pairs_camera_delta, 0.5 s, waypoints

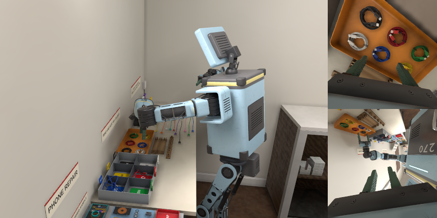R 262 -176 1949, -53 46 -71, 85 29 -45, 31. L -141 170 1765, -9 94 34, -23 -35 91, 83. Base. Camera 872, 3 -93 -35

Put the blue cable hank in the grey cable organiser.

R: position x=+0 y=+0 z=+0 | L: position x=-2 y=+65 z=+20 rotation rx=+0.1 ry=-0.3 rz=-0.1 | base forward=+0 left=+0 turn_left=+0.0
